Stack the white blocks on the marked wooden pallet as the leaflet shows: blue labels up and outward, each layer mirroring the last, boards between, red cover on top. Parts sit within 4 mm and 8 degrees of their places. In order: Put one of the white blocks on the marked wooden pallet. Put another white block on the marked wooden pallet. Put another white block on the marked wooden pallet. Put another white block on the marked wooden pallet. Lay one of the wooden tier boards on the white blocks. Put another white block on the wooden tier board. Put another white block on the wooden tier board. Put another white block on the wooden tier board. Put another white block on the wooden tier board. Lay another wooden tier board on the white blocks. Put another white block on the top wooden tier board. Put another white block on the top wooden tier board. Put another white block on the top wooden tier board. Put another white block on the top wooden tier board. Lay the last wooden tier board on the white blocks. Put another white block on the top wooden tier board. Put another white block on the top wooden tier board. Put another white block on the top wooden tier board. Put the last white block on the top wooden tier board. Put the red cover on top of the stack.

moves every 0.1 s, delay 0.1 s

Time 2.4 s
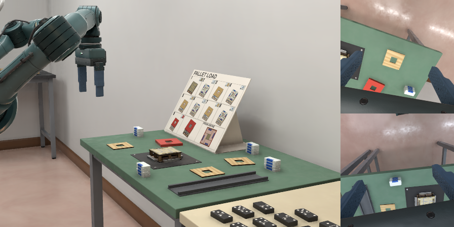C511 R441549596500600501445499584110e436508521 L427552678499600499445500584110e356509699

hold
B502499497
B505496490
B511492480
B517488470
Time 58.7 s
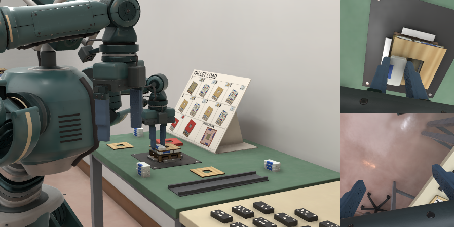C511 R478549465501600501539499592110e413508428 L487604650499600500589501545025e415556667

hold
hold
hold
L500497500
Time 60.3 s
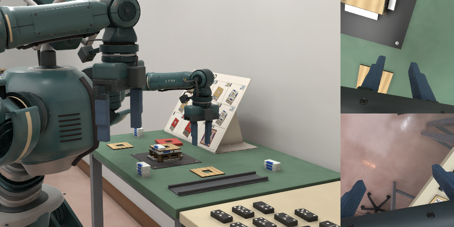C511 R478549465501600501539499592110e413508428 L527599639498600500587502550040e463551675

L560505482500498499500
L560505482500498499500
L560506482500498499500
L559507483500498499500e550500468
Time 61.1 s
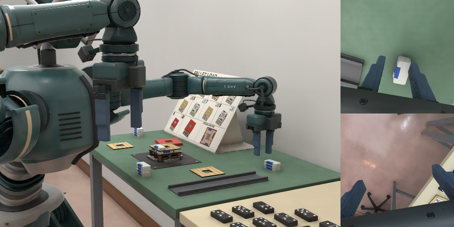C511 R478549465501600501539499592110e413508428 L574604625498600499584502555040e506551653

L505500500e503500497
L502500501e501499500
hold
hold
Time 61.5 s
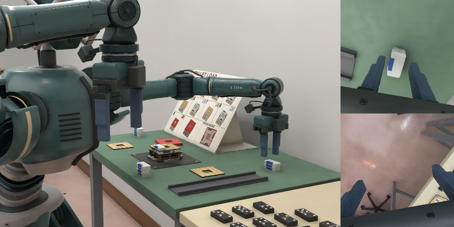C511 R478549465501600501539499592110e413508428 L578604624499600499583501555040e508551650

hold
L500507501
L500514501
L500515501
L500511500
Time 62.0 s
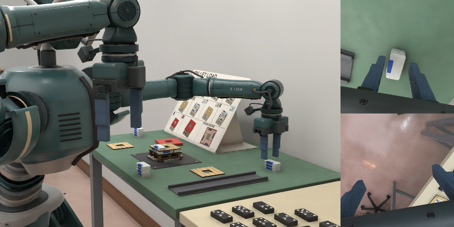C511 R478549465501600501539499592110e413508428 L578608624499600499583501555040e508552650

hold
L500502500
hold
hold
L500500500500500500476
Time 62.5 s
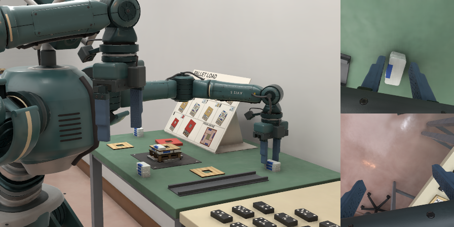C511 R478549465501600501539499592110e413508428 L578610624499600499583501555040e508552650

hold
hold
hold
hold
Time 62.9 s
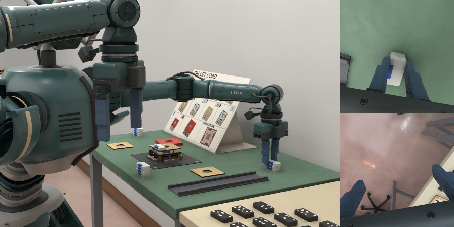C511 R478549465501600501539499592110e413508428 L578610624499600499583501555025e508552650

hold
L500497500
L500491500
L498486501500503500500
L495485502500508500500
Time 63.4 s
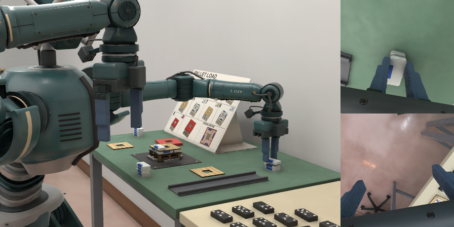C511 R478549465501600501539499592110e413508428 L578608624499600499584501555025e508552650

L487486506500519500500
L476487511500533500500
L466487515500543500500
L462488516500546500500
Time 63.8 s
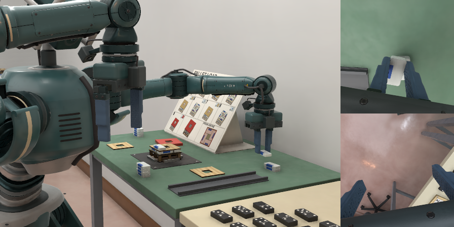C511 R478549465501600501539499592110e413508428 L571602627499600500597501523025e504551655

L460489517500547500500
L460490517500546501500
L459492518500547501500
L459493518500547501500
